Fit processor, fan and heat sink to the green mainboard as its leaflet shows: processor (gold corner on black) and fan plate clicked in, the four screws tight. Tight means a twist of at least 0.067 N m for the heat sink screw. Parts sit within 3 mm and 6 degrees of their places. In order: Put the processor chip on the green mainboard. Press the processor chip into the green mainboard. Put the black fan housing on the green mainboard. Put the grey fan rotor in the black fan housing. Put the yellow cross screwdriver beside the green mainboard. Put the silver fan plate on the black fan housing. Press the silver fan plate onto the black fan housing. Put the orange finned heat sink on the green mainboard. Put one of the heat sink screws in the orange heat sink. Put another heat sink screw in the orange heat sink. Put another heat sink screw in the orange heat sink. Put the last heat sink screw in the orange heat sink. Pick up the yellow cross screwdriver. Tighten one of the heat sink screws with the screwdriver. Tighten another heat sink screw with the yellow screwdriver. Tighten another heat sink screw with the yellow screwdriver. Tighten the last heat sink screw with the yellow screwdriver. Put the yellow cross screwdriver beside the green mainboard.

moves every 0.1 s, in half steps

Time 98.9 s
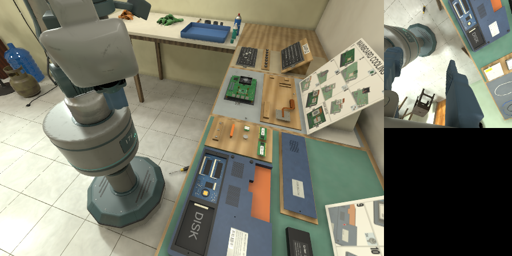C546 R472556312500600500537500407085e408490386

B555451500
B556450500
B556450500
B554451500
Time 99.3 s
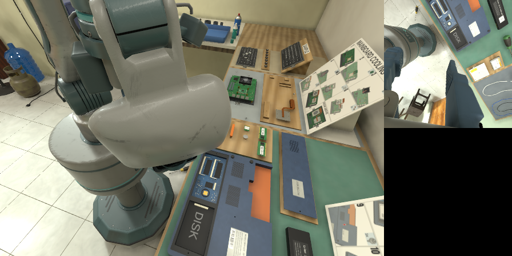C546 R491557289500600501537501407085e426490363

B552453500
B548456500
B544461500
B538466500
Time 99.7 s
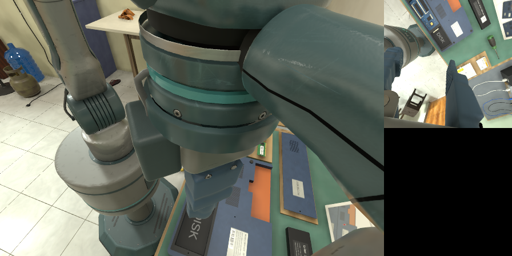C546 R507557269500600501537501407085e442490343

B532472500
B524478500
B516485500
B508492500
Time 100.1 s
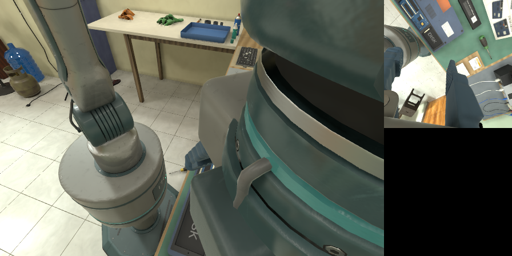C546 R514557260500600501537501407085e451490332

hold
hold
hold
hold
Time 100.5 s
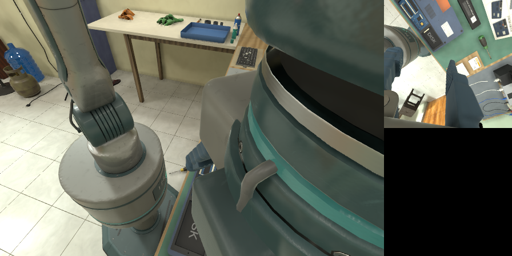C546 R514556260500600501537501407085e452490331

hold
hold
R513510533499492502505
R529524564499486502500
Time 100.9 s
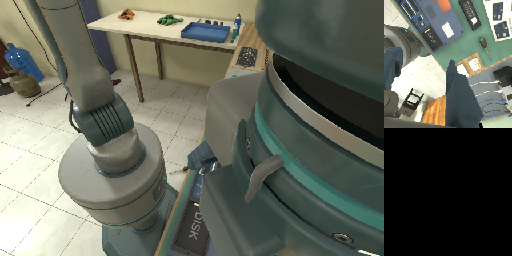C546 R516558263499600500540501409086e452490331

R542536593496480502500
R545540600496478502500
R547540603497476501500
R547542603499476502500
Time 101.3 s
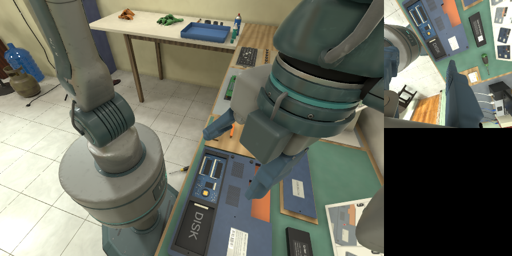C546 R525566283498600497554499416090e450489337

R547540603499478502500
R547542603497478501500
R549542604497476501500
R549542604500476500500
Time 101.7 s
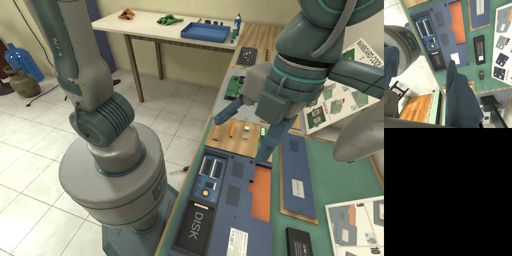C546 R535575303496600494567498425090e451489339

R550542603500476500500
R547544601497478501500
R548548599497478501500
R549552597497478501500
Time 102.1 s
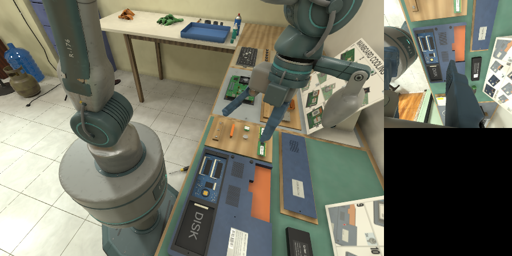C546 R545585323496599491577497437090e457490340

R550556596497478501500
R549560593497478501500
R550564591497480501500
R549566586497482501500
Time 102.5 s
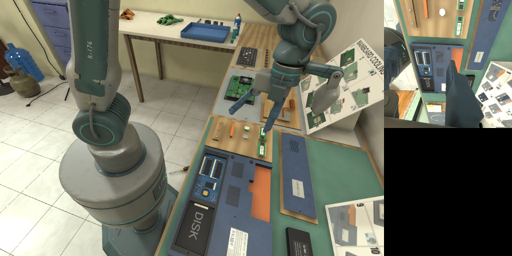C546 R555597341496599487586496449090e470493344

R551570582497482501500
R550574579497482501500
R549578577496484500500
R549576574496484500500
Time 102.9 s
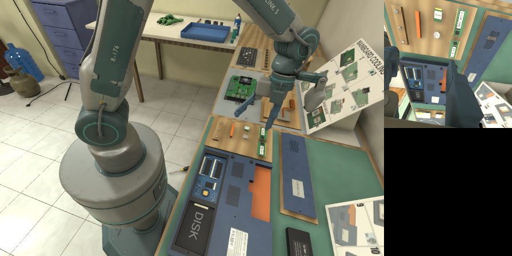C546 R565612357497598482591496459090e485499351

R544570566497486498500
R536560557498488499500
R528544543498490499500
R520530529498492499500
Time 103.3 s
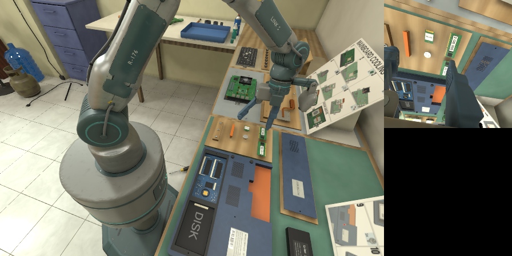C546 R572623367498598480594495467090e497506358

R511516513
hold
hold
hold
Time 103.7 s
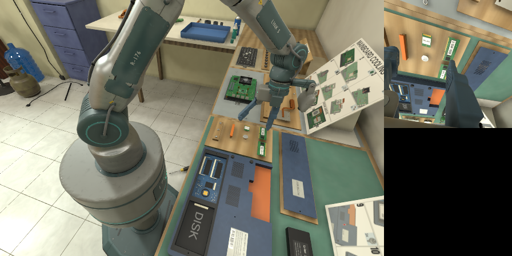C546 R573625369499598479595495468090e499508360

hold
hold
R499496495
hold
hold
R497498498
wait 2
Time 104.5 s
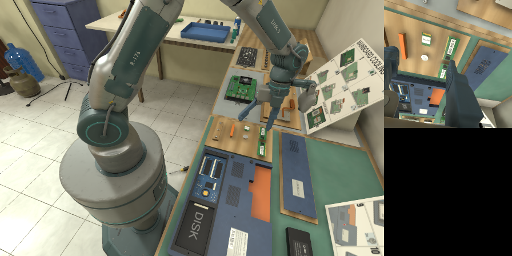C546 R573625368499598480595495468090e499508359

hold
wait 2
R525500494
R552504487499500497500
R573508483499500495500
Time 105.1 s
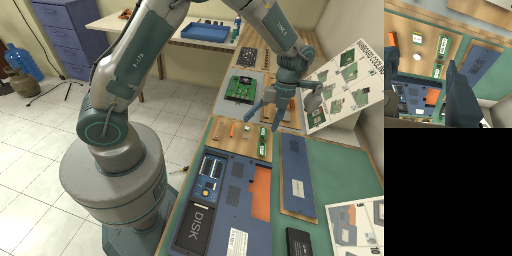C546 R580626367499598479595494468090e502510359

R574508482497500493500
R574506482497500493500
R574508482499500495500
R576508483500498493500
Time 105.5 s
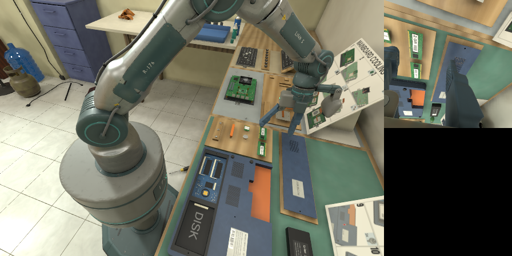C546 R595628364502598478594490468090e511518359

R574508482498498492500
R570506484
R565504486499500495500
R552504487499500495500
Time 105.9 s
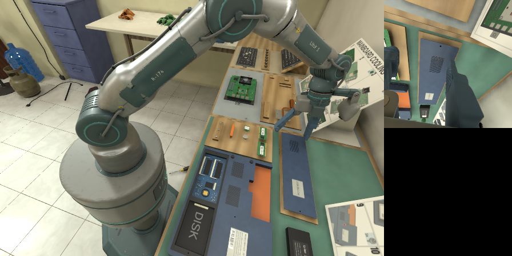C546 R610630361506597477594487469090e520527358

R537502490499500495500
R518500494
hold
hold
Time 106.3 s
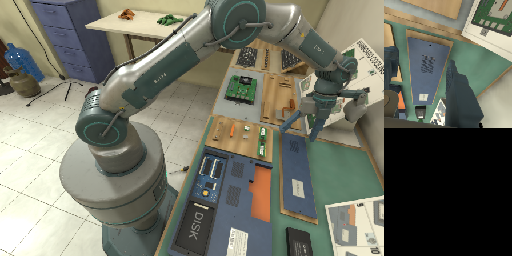C546 R613630360507597476594485469090e522530358

hold
hold
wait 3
R502506508506500494500
R504516516512498491500
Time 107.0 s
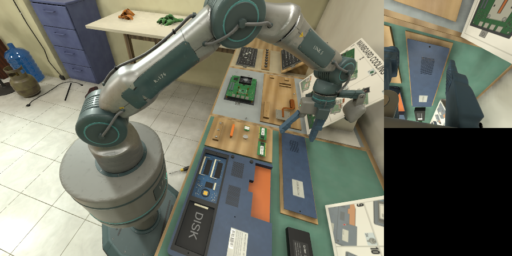C546 R614631361510597479594484468090e522530358

R506520518512498491500
R503518514511498493500
R502514508
R499512502
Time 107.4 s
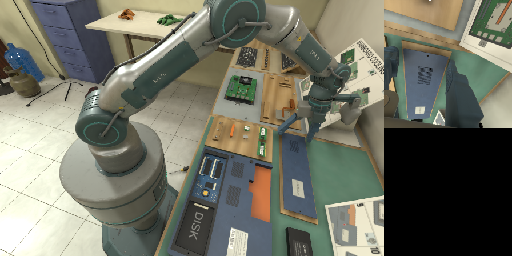C546 R615635363514598485593482468090e522529358

R497510501
R497510501
R496506500
R496504500
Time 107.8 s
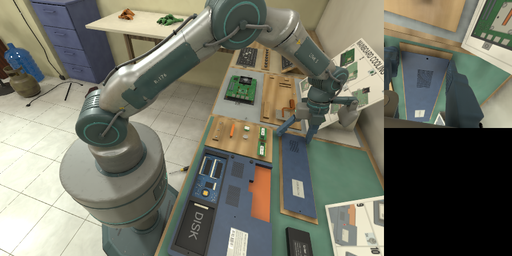C546 R614638364513598485593482468090e522530358

R497502498
hold
hold
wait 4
R497496501501500498492
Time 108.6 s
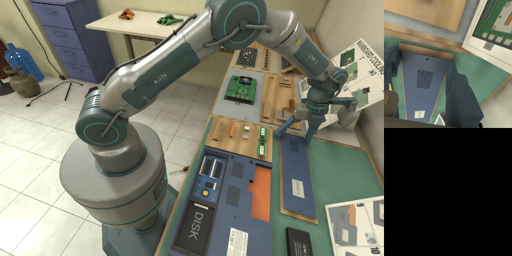C546 R614638364514598485593482468090e523530358

hold
hold
R497498498
hold
hold
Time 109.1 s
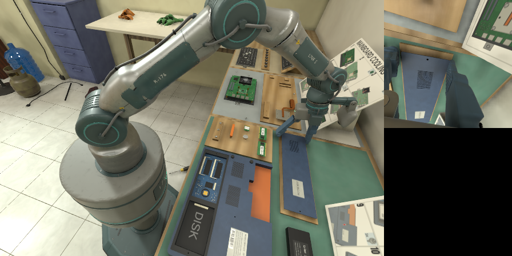C546 R614638364514598485593482468086e522530358

hold
R498498499500500500494
hold
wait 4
R497494498
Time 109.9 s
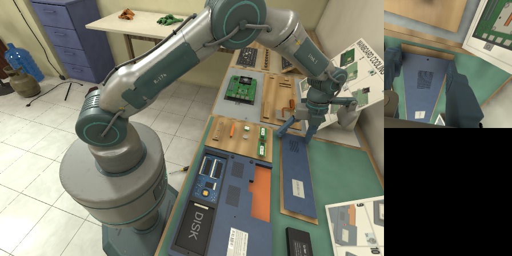C546 R614638364514598485593482468085e522530358

R497492498
hold
R498494499
hold
